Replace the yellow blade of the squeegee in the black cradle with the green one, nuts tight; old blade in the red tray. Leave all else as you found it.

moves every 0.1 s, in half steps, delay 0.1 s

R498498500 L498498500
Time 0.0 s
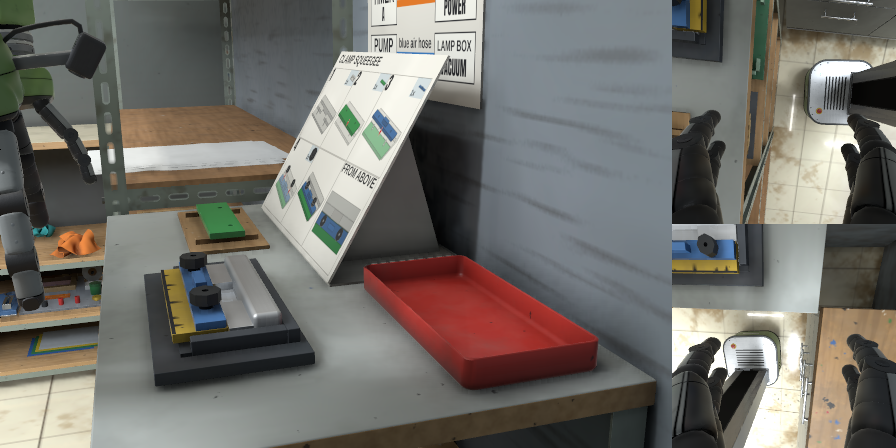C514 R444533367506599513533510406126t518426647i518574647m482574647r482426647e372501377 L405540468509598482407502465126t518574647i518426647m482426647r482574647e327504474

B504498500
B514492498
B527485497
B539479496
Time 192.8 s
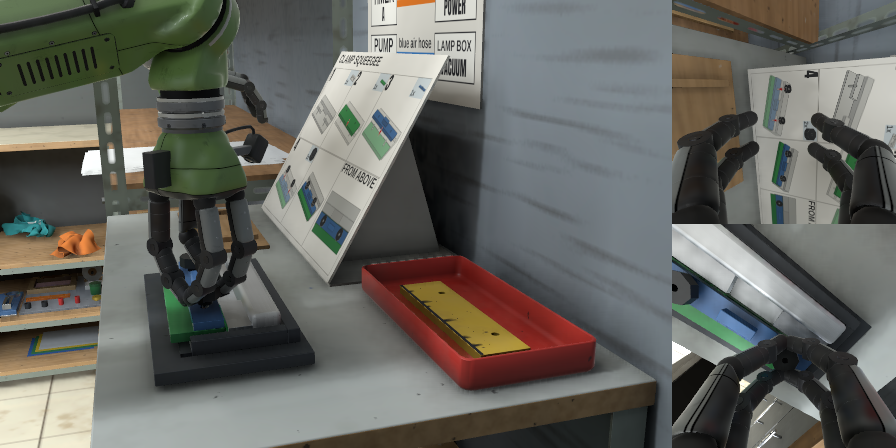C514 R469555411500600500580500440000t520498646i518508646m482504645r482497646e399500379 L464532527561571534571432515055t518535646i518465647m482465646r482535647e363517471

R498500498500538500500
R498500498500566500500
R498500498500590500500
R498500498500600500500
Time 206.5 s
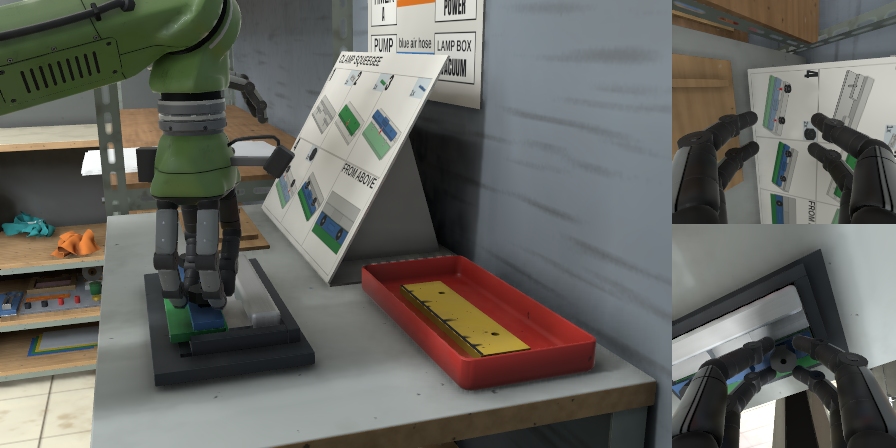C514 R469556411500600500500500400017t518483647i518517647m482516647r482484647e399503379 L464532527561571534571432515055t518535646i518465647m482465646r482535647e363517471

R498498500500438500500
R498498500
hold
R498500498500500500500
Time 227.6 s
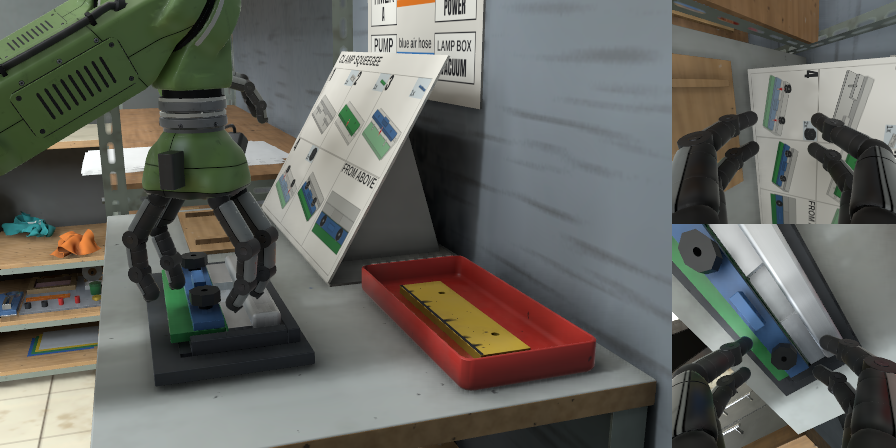C514 R469555411500600500595500469069t518460647i518545646m482541647r482453646e404521381 L464532527561571534571432515055t518535646i518465647m482465646r482535647e363517471

R499460496500498498500i500497501
R502448488499492496500
R509442475497482491500
R519448449495462481500i500499500
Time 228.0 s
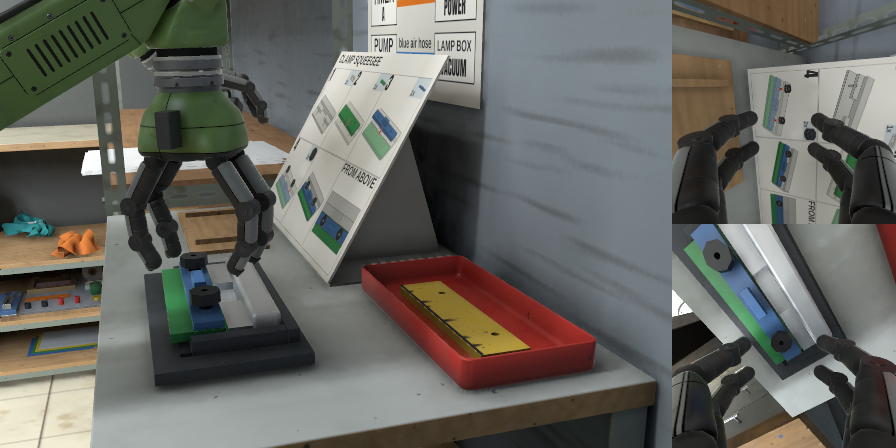C514 R470545409502600499596498473067t518459647i518542647m482541647r482459647e403513381 L464532527561571534571432515055t518535646i518465647m482465646r482535647e363517471

R528458424489444472500
R534472413484432467500
R537484407478428466500
R539488405471430466500
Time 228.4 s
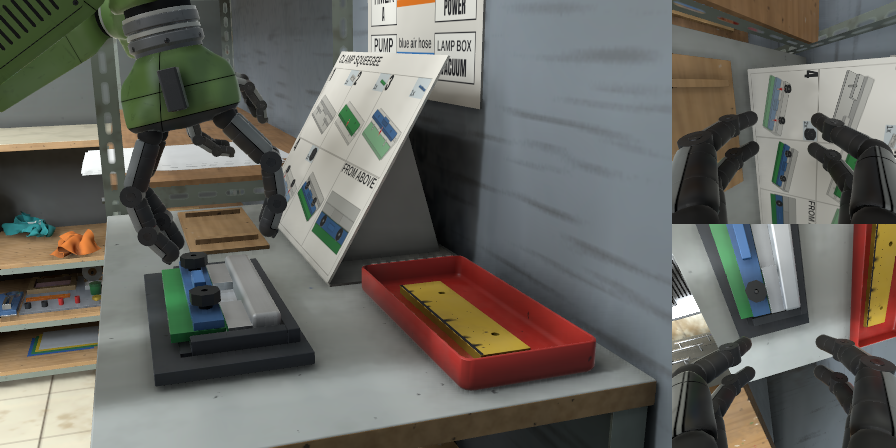C514 R477537393525597497595476518066t518459647i518541647m482541647r482459647e398513377 L464532527561571534571432515055t518535646i518465647m482465646r482535647e363517471

R537488405466432465500
R537488409461436467500
R534488415461442469500
R530490426464452473500
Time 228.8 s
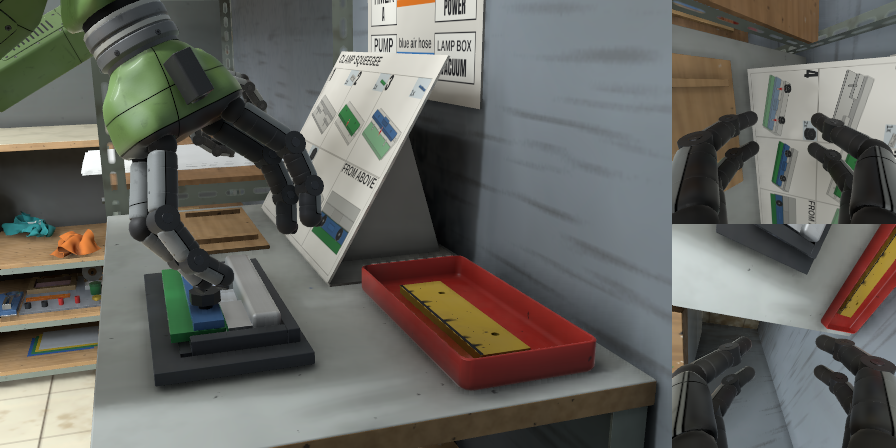C514 R487534372550586493566467568066t518459647i518541647m482541647r482459647e389517375 L464532527561571534571432515055t518535646i518465647m482465646r482535647e363517471

R522492443469464478500
R513496460478476486500
R507498475487486492500
R502498488493494495500
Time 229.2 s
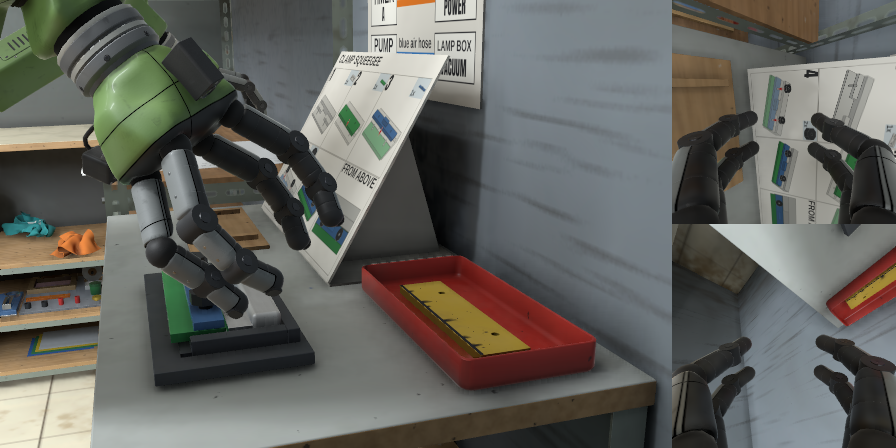C514 R492532361563577491542475587066t518459647i518541647m482541647r482459647e384519376 L464532527561571534571432515055t518535646i518465647m482465646r482535647e363517471

Re490480500
hold
Re496486499
hold
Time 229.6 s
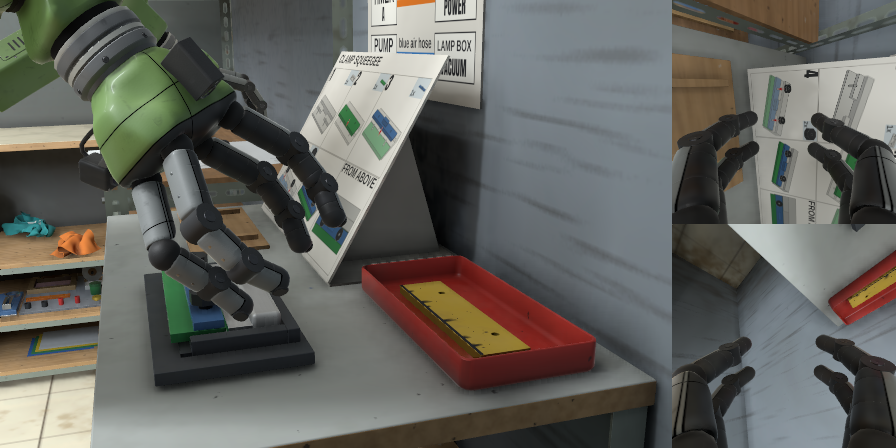C514 R492532360564576491540477588066t518459647i518541647m482541647r482459647e383518376 L464532527561571534571432515055t518535646i518465647m482465646r482535647e363517471

hold
hold
hold
hold
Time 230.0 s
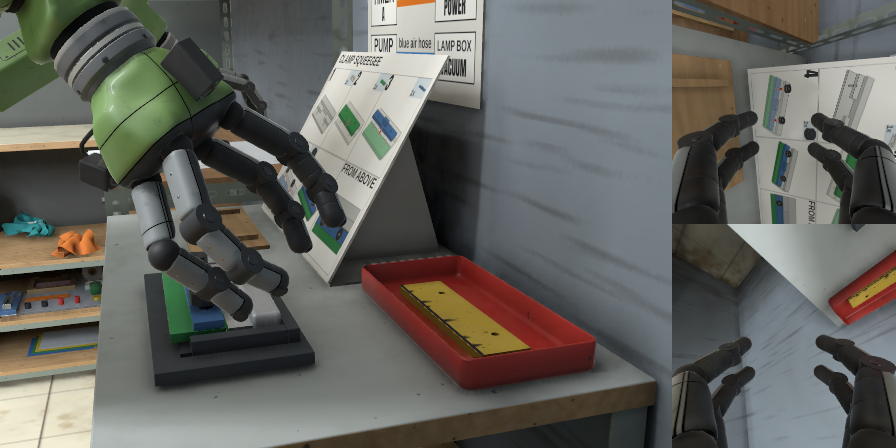C514 R492532360564576491540477588066t518459647i518541647m482541647r482459647e383517376 L464532527561571534571432515055t518535646i518465647m482465646r482535647e363517471

R498498500
hold
hold
hold
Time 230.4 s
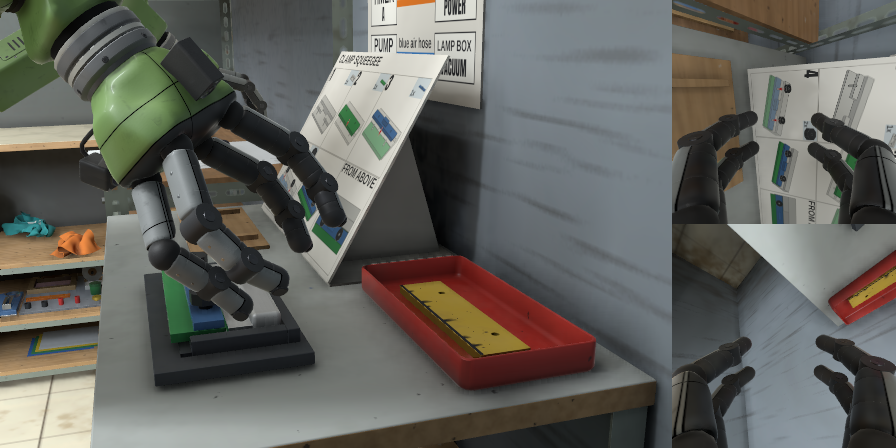C514 R492532360565576491540477588066t518459647i518541647m482541647r482459647e383517376 L464532527561571534571432515055t518535646i518465647m482465646r482535647e363517471

done
